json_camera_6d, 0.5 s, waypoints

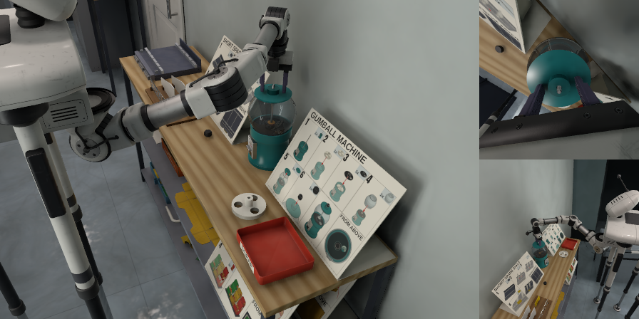R 109 -232 1348, 0 81 59, 99 10 -14, 60. Camera 909, 0 -80 -60
{"arm": {"position": [0.109, -0.232, 1.348], "rotation": [0.170, -0.584, 0.794, 0.985, 0.099, -0.138], "gripper": 0.060}}

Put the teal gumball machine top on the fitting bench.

{"arm": {"position": [0.109, -0.232, 1.349], "rotation": [0.169, -0.585, 0.793, 0.986, 0.098, -0.138], "gripper": 0.023}}
